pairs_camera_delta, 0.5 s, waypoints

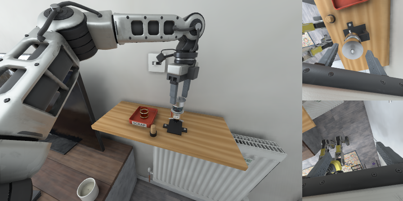R 486 -21 -23, 0 88 47, 88 22 -42, 110. L 105 -12 375, 0 88 47, 72 -33 61, 68. Base. Head 28 28. Camera 1270, 0 -88 -47

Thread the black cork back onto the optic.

R: position x=+0 y=+0 z=+0 | L: position x=-56 y=-6 z=-26 rotation rx=+0.1 ry=+9.6 rz=+5.2 grip=-16 | base forward=+0 left=+0 turn_left=+0.0 | head pan=-0.2 tilt=+0.0
